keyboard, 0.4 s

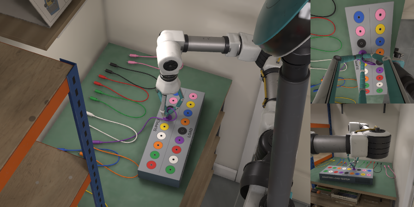R 35 1390 1035, -1 100 0, 62 1 -79, 2, tips 0 -6 199, 6 4 199, -6 5 199. Base. Camera 1486, -1 79 61, 100 1 0

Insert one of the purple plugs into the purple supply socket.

> a1 r33 w2 z8 thumb 0 -20 3 index 22 13 6 middle -21 12 6
